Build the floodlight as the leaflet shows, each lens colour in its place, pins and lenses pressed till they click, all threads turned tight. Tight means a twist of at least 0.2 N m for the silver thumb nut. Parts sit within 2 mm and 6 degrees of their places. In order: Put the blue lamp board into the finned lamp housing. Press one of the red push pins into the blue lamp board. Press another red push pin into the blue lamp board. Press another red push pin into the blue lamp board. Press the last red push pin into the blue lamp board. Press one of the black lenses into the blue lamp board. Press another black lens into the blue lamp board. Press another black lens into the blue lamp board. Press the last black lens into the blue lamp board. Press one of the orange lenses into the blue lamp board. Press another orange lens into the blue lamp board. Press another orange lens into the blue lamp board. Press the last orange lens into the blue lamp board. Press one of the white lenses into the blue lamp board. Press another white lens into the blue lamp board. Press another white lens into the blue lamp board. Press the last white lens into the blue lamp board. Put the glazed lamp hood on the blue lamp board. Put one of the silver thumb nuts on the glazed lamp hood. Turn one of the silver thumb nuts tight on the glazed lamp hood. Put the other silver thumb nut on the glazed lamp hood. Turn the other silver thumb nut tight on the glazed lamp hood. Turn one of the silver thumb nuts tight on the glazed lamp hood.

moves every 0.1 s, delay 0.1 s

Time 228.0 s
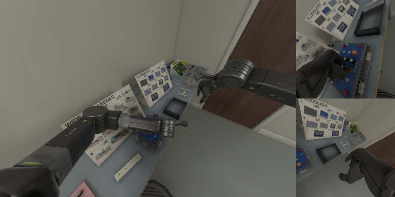C542 R569592348500600500513500599027t515517624i515576626m507543574r490541566l479539560e625550271 L516648333495600500520501402000t515464624i516447625m506456572r490460564l479460557e444592313 E504542

L499507497t501493498i501507497m500500497r500500497l500500498
L499502497t501494499i501506498m500500497r500500497l500500498
L499495497t501495499m500500497r500500497l500500498
L499488498t501494498i501508497m500500497l500499498
L498488498t501497499i501506498r499499498
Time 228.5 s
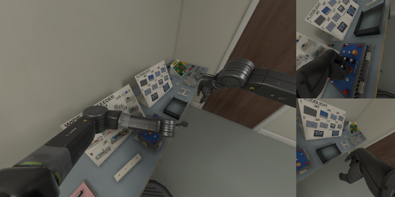C542 R569592348500600500513500599027t515517624i515576626m507543574r490541566l479539560e625550270 L515648332495600499520500402000t515463624i516446626m506456567r491460559l479460554e444592313 E504542

L498493498t499501501i499495501m500500507r500500507l500501506
Lr500500507
Ll500501505
Ll500500502
L500499500t500505500i499494500m500500502r500500501
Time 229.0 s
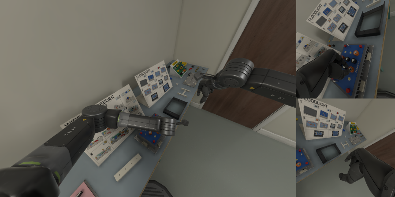C542 R569592348500600500513500599027t515517624i515576626m507543574r490541566l479539560e625549270 L515645332495600499520500402000t515462624i516445625m506456573r490460565l478461559e444591313 E504542

Lt500511500i499489500
Lt500513500i499487500
hold
hold
hold
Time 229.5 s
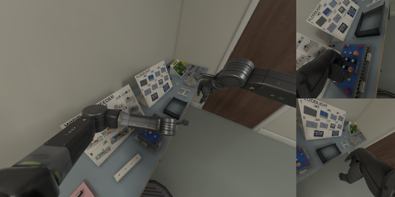C542 R568592348500600500513500599027t515517624i515576626m507543574r490541566l479539560e625549270 L515645332495600499520500402015t514474624i515432625m506456575r490460566l478461560e444591313 E504542

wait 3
L499500499
L499502499
L499504499
L499506499
L499507499
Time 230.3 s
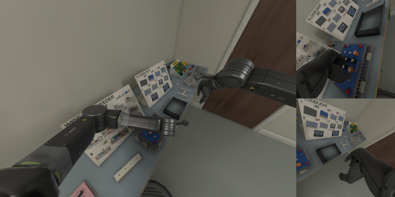C542 R568592348500600500513500599027t515517624i515576626m507543574r490541566l479539560e625549270 L515646332495600499520500402018t514476624i515431625m506456575r490460566l478461560e444591313 E504542

L499508499
L499507499
L499505499
hold
hold
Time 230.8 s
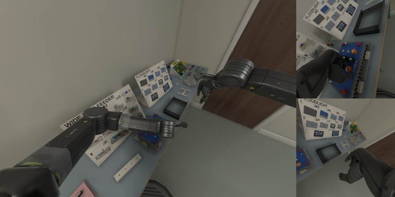C542 R568592348500600500513500599027t515517624i515576626m507543574r490541566l479539560e625549270 L515650332495600499520500402018t514476624i515431625m506456575r490460566l478461560e444593312 E504542

hold
Lt501494500i500505500
hold
Li500505500
Lt500495500i500506500
Lt500501500
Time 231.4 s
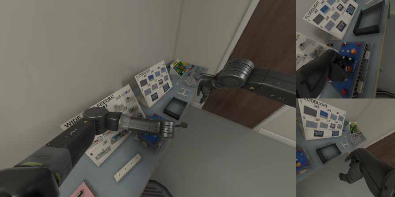C542 R568592348500600500513500599027t515517624i515576626m507543574r490541566l479539560e625549270 L515650332495600499520500402011t515471625i515435626m506456574r490460566l478461560e444594312 E504542

hold
Lt501487496i502512496m500500499r500500499l501500499
Lt502474491i504524490m500500497r500500497l501500497
Lt504465486i507531484
Lm500500497r500500497
Li506531484m500500497r500500497l500500498
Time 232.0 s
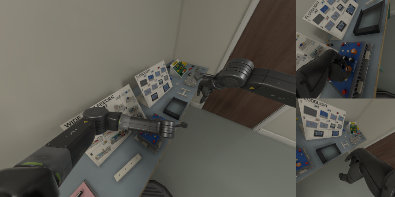C542 R568592348500600500513500599027t515517624i515576626m507543574r490541566l479539560e625549270 L515650332495600499520500402007t515470624i515440625m506456572r490460563l479461557e444593312 E504542

Lm500500497l500500498
Lt503467485m500500497r500500497l500499498
Lm500500497r500500497l501499498
hold
Lt504467486m500500497r499499498l500499498
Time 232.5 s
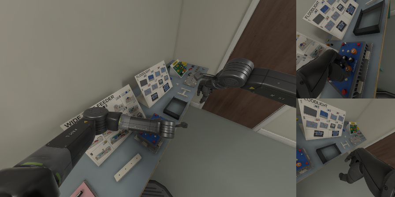C542 R569592348500600500513500599027t515517624i515576626m507543574r490541566l479539560e625549270 L515650332495600499520500402006t515469624i516440625m506456567r491460559l479460554e444594312 E504542

hold
Lm500500497l500499498
L500498499r500499499l500499498
L500497499
Lm500499499r500499499
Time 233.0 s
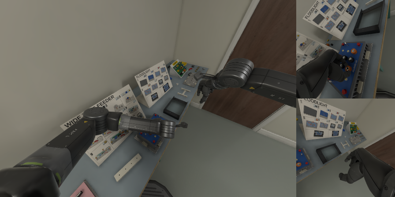C542 R569592348500600500513500599027t515517624i515576626m507543574r490541566l479539560e625549270 L515650332494600499520500402006t515469624i516440625m507456564r490459557l478458551e444593312 E504542

L499497499
hold
Lr500498499
hold
Lt503474490i504524489r500499500
L500498499t501491498i501509498r500501500
Lt500501500i501500500
L499497499t500501500i501499500r500501500
L499496499t500502500i500499500
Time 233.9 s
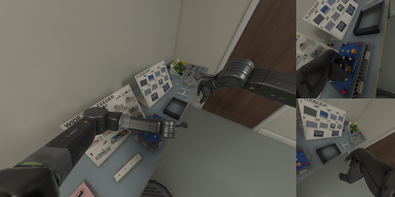C542 R569592348500600500513500599027t515517624i515576626m507543574r490541566l479539560e625549270 L515650332495600499520500402010t515471625i516437626m507455563r490458556l478458550e444593312 E504542

L499492500t500502500i500499500
L499487499t501505499i500495499m500500502r500501502l500501501e500491504
L498479499t501509500i500490500m500499504r500501504l500501503
L496470499500501500500t500509500i499489500m500502507l501503504
L490462501500503500500i499493500m500502508r500501506l501502505
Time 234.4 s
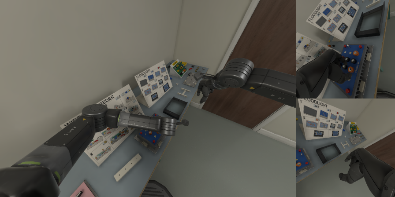C542 R568592348500600500513500599027t515517624i515576626m507543574r490541566l479539560e624549270 L515643332495600499520500402021t516478624i516430626m507455566r490459559l478459552e444590313 E504542

L482457501500506500500m500501506l500501503
L472455503500510500500m500500504r500500504l500500502e465472506
L464456504500514500500r500500502l500500502e455470502
L460457504500515500500r500500502e448471497
L459458504500516500500l500500502e446474491
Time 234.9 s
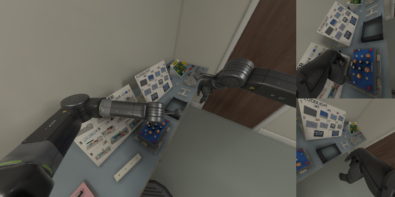C542 R568592348500600500513500599027t515517624i515576626m507543574r490541566l479539560e624550270 L503622334495600500504500400026t515482624i515425625m507457574r490460565l478461557e430579316 E504542

L459459504500516500500e446474486
L459459504500516500500t500499500l501500502
L458460505499515500500
L456461505499515500500
L453465506499514500500
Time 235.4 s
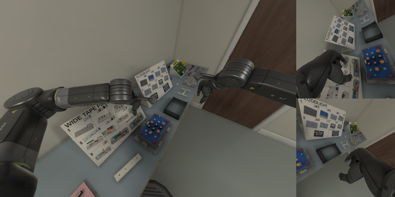C542 R569592348500600500513500599027t515517624i515576626m507543574r490541566l479539560e625550270 L483601337495600501476500403026t515481624i515425625m507457574r490460566l479461560e403566308 E504542

L451470506500513501500
L448474507500512501500
L447479506499511501500
L445484507498509502500e467493460
L444488508499507502500
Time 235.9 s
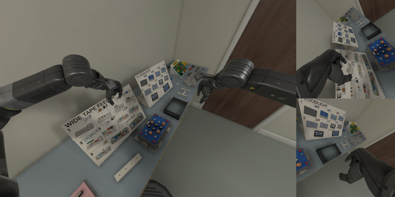C542 R569592348500600500513500599027t515517624i515576626m507543574r490541566l479539560e625550270 L457588341494600501456499410026t515481624i515425625m507457574r490460566l479461560e381561290 E504542

L444491508499506502500
L444494508499506502500
L445497507499506503500
L448502504500506503500
L453511500501506502500
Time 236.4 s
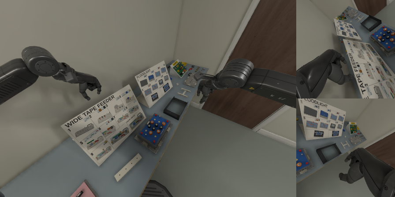C542 R569593348500600500513500599027t515517624i515576626m507543574r490541566l479539560e625550270 L429585345491600500447495416026t515481624i515425625m507457574r490460566l479461560e370560272 E504542

L459520497502505501500
L465528492502505502500
L468532489503506502500
L471535487503506502500
L472535487503506503500
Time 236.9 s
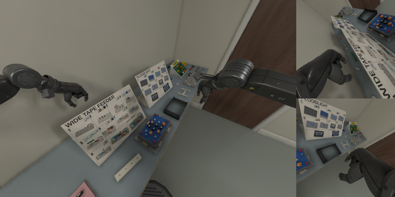C542 R569592348500600500513500599027t515517624i515576626m507543574r490541566l479539560e625550271 L409598343488599505438497421026t515481624i515425625m507457574r490460566l479461560e364561256 E504542

L472536486503506503500
L473536487504506502500
L474536487503506502500
L475537487503505502500
L478538488502504501500
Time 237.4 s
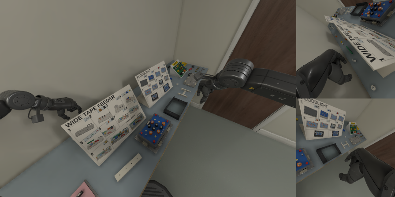C542 R569592348500600500513500599027t515517624i515576626m507543574r490541566l479539560e625550271 L394617337485598512430498428026t515481624i515425625m507457574r490460566l479461560e362558243 E504542

L481537490501503501500
L483538491
L486538491
L487538491
L486538491
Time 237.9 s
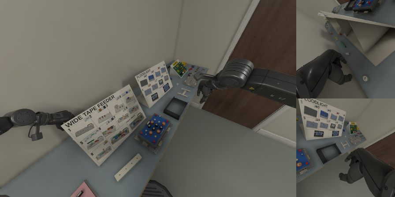C542 R569592348500600500513500599027t515517624i515576626m507543574r490541566l479539560e626550271 L385637332484598513428498430026t515481624i515425625m507457574r490460566l479461560e362557240 E504542

L486538491501500501500
L487537491
L488533492
L491525494500501500500
L495514496
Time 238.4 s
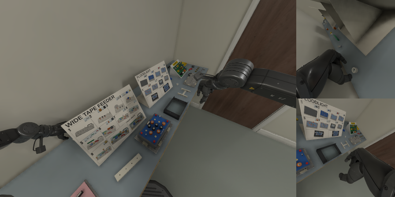C542 R569592348500600500513500599027t515517624i515576626m507543574r490541566l479539560e626550271 L378656328484598514428498430026t515481624i515425625m507457574r490460566l479461560e363560244 E504542

hold
L501499500
hold
L501499500
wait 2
L502504500t500495500i500505500
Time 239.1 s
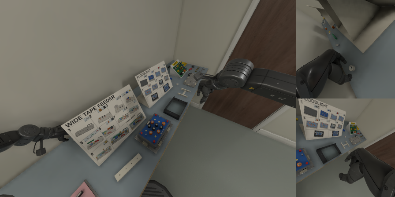C542 R569592348500600500513500599027t515517624i515576626m507543574r490541566l479539560e626550271 L377658327484598514428498431026t515481624i515425625m507457574r490460566l479461560e363562246 E504542

L503508500
L503511500t500495500i500505500
L501510500t500496500i500505500
L501507500t500496500i500505500
L501504499t500496500i500505500
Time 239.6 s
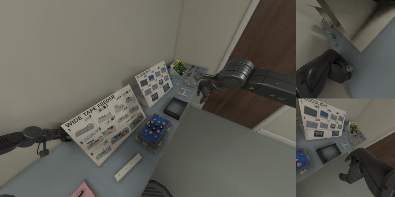C542 R569592348500600500513500599027t515517624i515576626m507543574r490541566l479539560e626550271 L377663327484598514428498431016t515475624i515432626m507457574r490460566l479461560e363563248 E504542

L501501499t500496500i500505500
Lt500495500i500505500
Li500506500
Lt500499500i500502500
Lt500495498i501506498l500500499
